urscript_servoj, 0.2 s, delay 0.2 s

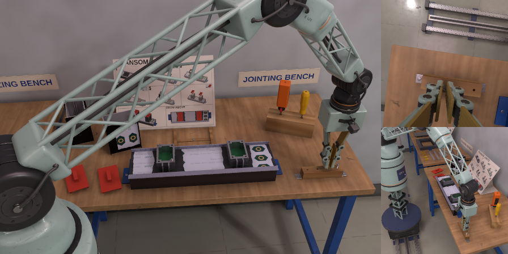R joints 21 64 74 0 42 -64, 919 -335 70, 0 0 -100, -69 73 0, 7. Torso joints 229. Base. Camera -130 -600 993, 60 52 -61, 64 -77 -3
servoj([0.3605, 1.1084, 1.2962, 0.0023, 0.7387, -1.1186])
rq_move(244)
set_torso([0.229])
set_base([0.000, 0.000, 0.0000])

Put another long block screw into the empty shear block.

servoj([0.3606, 1.0673, 1.3028, 0.0023, 0.7732, -1.1185])
rq_move(255)
set_base([0.000, 0.000, 0.0003])
